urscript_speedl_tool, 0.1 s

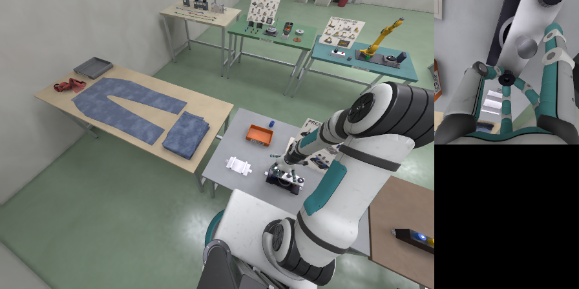R 370 825 312, 0 100 0, -84 0 -54, 26, tips 0 -21 146, 94 -30 143, 13 17 145, -12 16 145, -95 -31 143. Base. Camera 1790, 0 86 51, 100 0 0

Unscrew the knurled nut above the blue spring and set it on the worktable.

speedl(in_tool([0.000, 0.003, 0.006, 0.03, 0.04, -1.04]), a=5)
rq_move(216)
set_thumb([0.000, -0.042, 0.012])
set_index([0.000, 0.000, 0.000])
set_middle([0.011, 0.040, 0.011])
set_ring([-0.030, 0.020, 0.010])
set_little([0.000, 0.000, 0.000])
set_base([0.000, 0.000, 0.00])
